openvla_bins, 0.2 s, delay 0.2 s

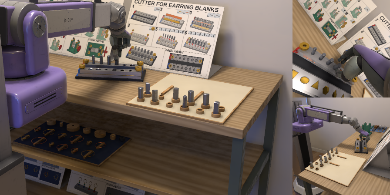R -120 -170 1923, -2 92 38, 13 -38 92, 27, tips 15 27 122, 24 69 123, 7 69 123, -8 31 78, -18 32 70. Base. Camera 626, 1 -93 -37

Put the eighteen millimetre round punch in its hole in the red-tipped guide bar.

142 132 107 127 171 145 75 128 128 128 128 128 128 128 128 128 128 128 128 128 128 128 128 128 128
